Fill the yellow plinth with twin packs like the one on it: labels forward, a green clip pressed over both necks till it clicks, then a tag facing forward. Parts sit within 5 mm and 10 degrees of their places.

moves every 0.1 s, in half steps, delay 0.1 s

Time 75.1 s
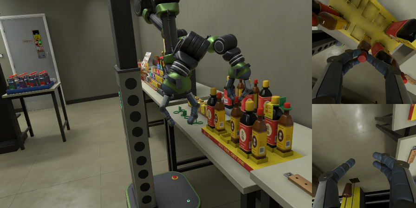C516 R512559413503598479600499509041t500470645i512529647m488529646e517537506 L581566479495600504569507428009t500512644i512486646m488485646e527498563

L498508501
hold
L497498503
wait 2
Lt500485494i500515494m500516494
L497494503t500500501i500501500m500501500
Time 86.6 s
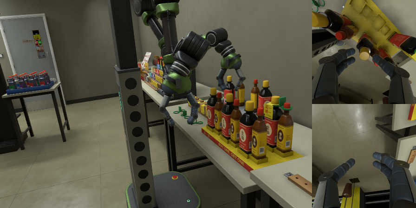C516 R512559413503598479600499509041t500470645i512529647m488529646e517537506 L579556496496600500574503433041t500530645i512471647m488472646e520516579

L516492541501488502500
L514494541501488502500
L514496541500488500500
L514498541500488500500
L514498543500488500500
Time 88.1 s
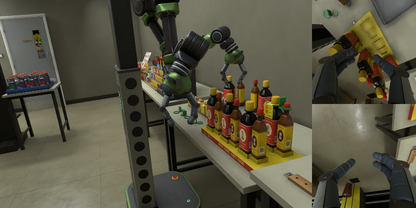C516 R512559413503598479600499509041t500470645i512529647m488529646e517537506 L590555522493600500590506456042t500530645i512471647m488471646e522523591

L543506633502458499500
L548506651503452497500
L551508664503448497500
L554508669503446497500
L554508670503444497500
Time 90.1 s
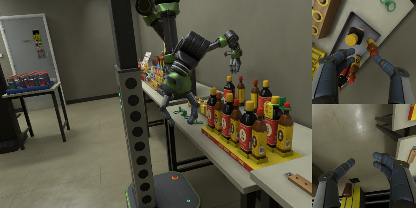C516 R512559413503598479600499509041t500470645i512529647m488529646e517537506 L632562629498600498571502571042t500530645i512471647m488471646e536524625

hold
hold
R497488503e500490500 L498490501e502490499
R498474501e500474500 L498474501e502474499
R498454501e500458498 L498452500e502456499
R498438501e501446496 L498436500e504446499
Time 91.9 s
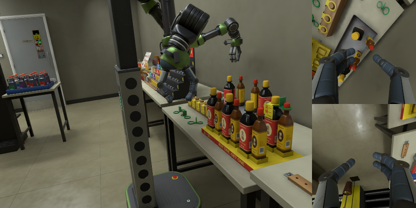C516 R512540413503598479600499509041t500470645i512529647m488529646e517517506 L632543629499600498571502571042t500530645i512471647m488471646e536505625

B512501500
B524501500
B529501500
R511498507 B524501500
B512501501
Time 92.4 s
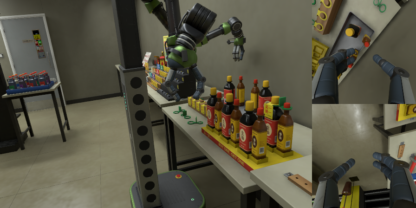C516 R520540416503598479600499509041t500470645i512529647m488529646e524517508 L641542632499600499571502571042t500530645i512471647m488471646e544505627

hold
hold
hold
hold
hold
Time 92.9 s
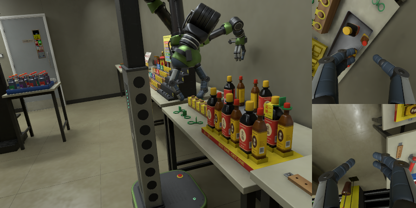C516 R521540416503598479600498509041t500470645i512529647m488529646e527517509 L641541632499600499571501571042t500530645i512471647m488471646e546505628

hold
hold
hold
hold
hold
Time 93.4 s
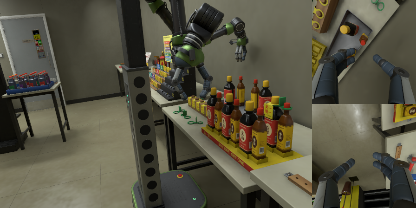C516 R524540417503598479600499509041t500470645i512529647m488529646e527517509 L643543633498600498571502571042t500530645i512471647m488471646e547505629

hold
hold
L501504502
L500518502
L498538501
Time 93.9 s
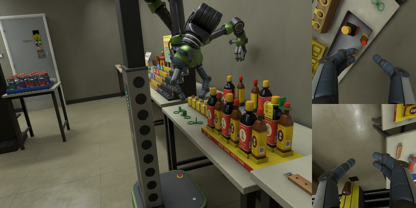C516 R523540417503598479600499509041t500470645i512529647m488529646e527517509 L643543633499600498571502571042t500530645i512471647m488471646e546505628

L498572501
L498600501
L498602501
L500584502
R498498501 L500550502
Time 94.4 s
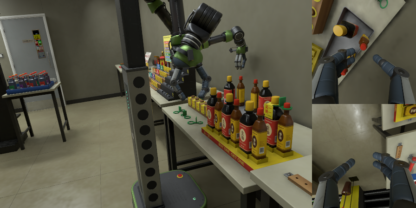C516 R523540417503598479600499509041t500470645i512529647m488529646e527517509 L643558633498600498571502571042t500530645i512471647m488471646e545505629

hold
hold
hold
hold
hold
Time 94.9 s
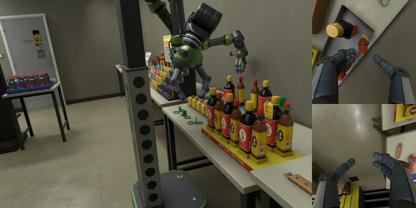C516 R523540416503598479600499509041t500470645i512529647m488529646e527517509 L643563633499600499571502571042t500530645i512471647m488471646e545506629

L496512501t500496500i500505500m500505500
L496526501
L494542500500498500500t500496500i500506500
L496550501t500496500i500506500m500505500
L496546501t500496500i500506500m500505500
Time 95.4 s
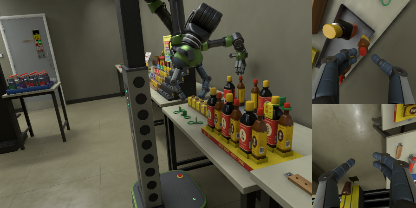C516 R523540417503598479600499509041t500470645i512529647m488529646e527517509 L643567633499600498570502571032t500526645i512476647m488476646e545506629

L496538501t500496500i500506500
L496524501t500496500i500506500m500505500
L498512501500500498500t500496500i500506500m500504500
Lt500496500i500506499m500505500
Lt500496500i500506499m500505500
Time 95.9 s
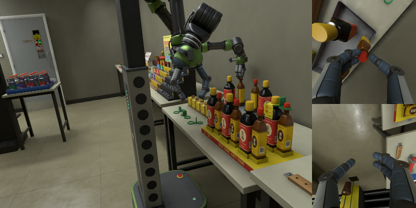C516 R523540416503598479600499509041t500470645i512529647m488529646e527517509 L642573633499600499570502571019t500520645i512485647m488483646e545505628

Lt500496500i500505500m500505500
Lt500499500i500501500m500501500
Lt500487495i500509496m500510496
L498498501t500475487i500519490m500519491
L498490501t500467480i500526486m500526486
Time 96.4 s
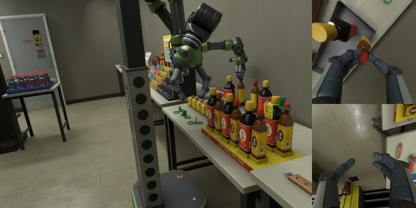C516 R523540416503598479600499509041t500470645i512529647m488529646e527517509 L642574633499600499570501571012t500516645i512489646m488486646e545505628

L498478501t500469481
L498460501i500526486m500527486
L496448499500498500500
L498444493500496500500
L496450484500492500500
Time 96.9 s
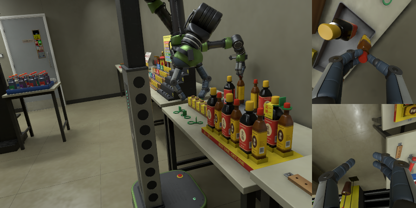C516 R523540417503598479600499509041t500470645i512529647m488529646e527517509 L642567633499600499570502572009t500514643i512489646m488486646e544506628

L496460476500488500500
L495466470500484500500
L492470457500480500500
L490470444500474502500
L484472424500464502500
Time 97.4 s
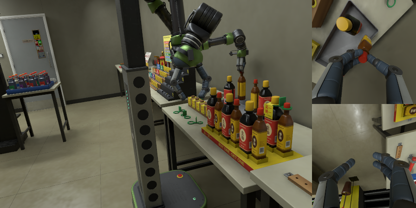C516 R523540417503598479600499509041t500470645i512529647m488529646e527517509 L642561627499600499563502578009t500514643i512489646m488486646e545505626

L481472404499454504500
L476474384499444506500
L474478367499436506500
L475486357497430505500t500471483m500528485
L480492352495426505500
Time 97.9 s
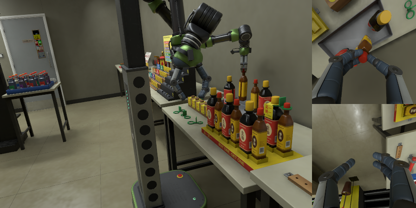C516 R523540416503598479600499509041t500470645i512529647m488529646e527517509 L637556606497600497532504595009t500514643i512489646m488486646e549501618

L487496350491426502500
L493498350489424501500
L495498350486422498500
L494498352483418496500
L489498359482414491500
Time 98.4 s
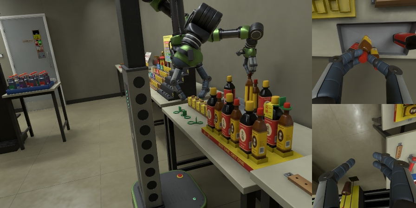C516 R523540416503598479600499509041t500470645i512529647m488529646e527517509 L634557575499599490481510598009t500514643i512489646m488486646e560488603

L484496368480412489500
L478498383482408489500
L471498396484406492500
L462498408486406498500
L455498418488406505500
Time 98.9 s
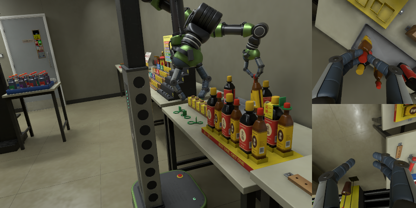C516 R523540416503598479600499509041t500470645i512529647m488529646e527517509 L630557550515597482429523567009t500514643i512489646m488486646e563479593

L447496426493406513500
L441494433497406518500
L433492438501406521500t500472484
L430492441501406521500
L426494442503406519500
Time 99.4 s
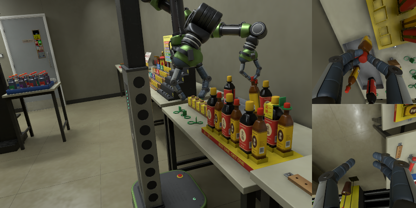C516 R523540416503598479600499509041t500470645i512529647m488529646e527517509 L620556536515598491402516510009t500514643i512489646m488486646e560480589

L426496444504406517500
L429500447504410516500
L434504450503416513500
L442508458503428511500
L453512467502442507500
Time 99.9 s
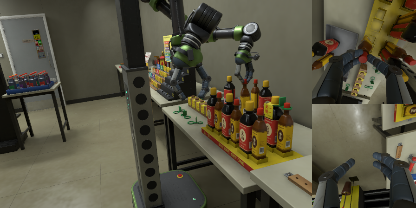C516 R523540416503598479600499509041t500470645i512529647m488529646e527517509 L606557525507600501413507451009t500514643i512489646m488486646e552487588

L465510477503458505500
L477508486501472502500
L485504492
hold
L496498501498498500500
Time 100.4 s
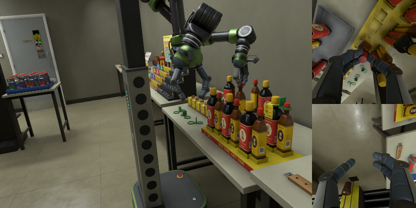C516 R523540416503598479600499509041t500470645i512529647m488529646e527517509 L600559521503600504428505431009t500514643i512489646m488486646e547492588

hold
hold
hold
L500500502500498500500
L501504504500496500500t500472485m500529484
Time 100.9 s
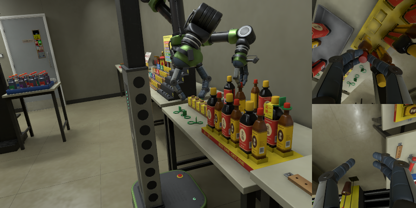C516 R523540417503598479600499509041t500470645i512529647m488529646e527517509 L600559521503600503428505431009t500514643i512489646m488486646e546492589

L503506505500494500500
L501510504
L499512504500496498500
L497516503
L496520501
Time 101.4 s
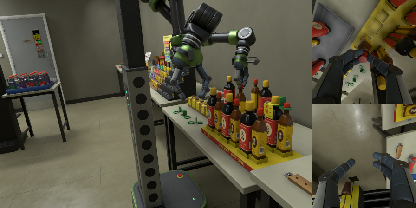C516 R523540416503598479600499509041t500470645i512529647m488529646e527517509 L600561522503600504430505429009t500514643i512490646m488486646e547492589

L495526497502500499500
L495526497
L497526497
hold
hold
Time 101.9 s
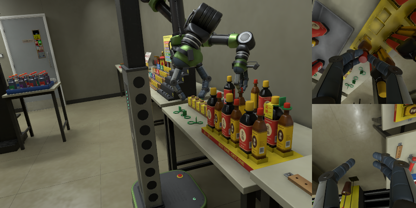C516 R523540416503598479600499509041t500470645i512529647m488529646e527517509 L600567521504600505430506429009t500514643i512490646m488486646e547490587

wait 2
Lt500479490i500520490m500523489
L498494501t500492497i500507497m500508497
L498484501t500501500i500499500m500499500
L497470503t500502500i500498500m500498500
L498454508500496500500t500502500i500497500m500497500
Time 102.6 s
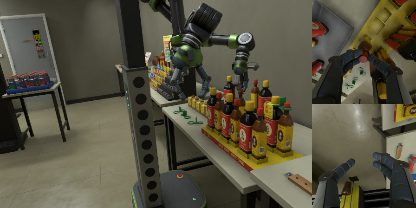C516 R523540416503598479600499509041t500470645i512529647m488529646e527517509 L600567521504600505430506429012t500516644i512488646m488485646e547490587

L499444520500490500500t500503500i500496500m500497500
L504450550500478500500t500513501i500484500m500488500
L510462583498464500500t500516501i500482500m500484500
L514480621496446499500t500512501i500485500m500487500
L520492650497432497500
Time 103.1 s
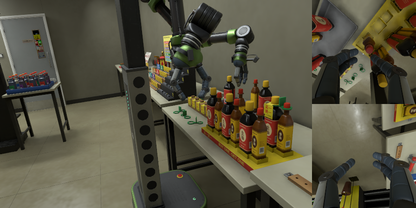C516 R523540416503598479600499509041t500470645i512529647m488529646e527517509 L601558527504600505438506422035t500527645i512475646m488474647e544496593

L521500666497422497500t500503500
L522504673496418499500
L521506675496418499500t500501500
L521508675496418499500
L523508675498418500500
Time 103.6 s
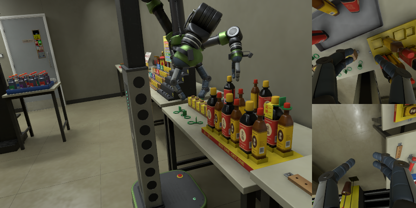C516 R523539417503598479600499509041t500470645i512529647m488529646e527517509 L607558558502600503484503401049t500534645i512468646m488467647e533510614

L523510675498416500500
L523510675498416500500
L523510677498416500500
L523508675498418500500
L524508673498418500500
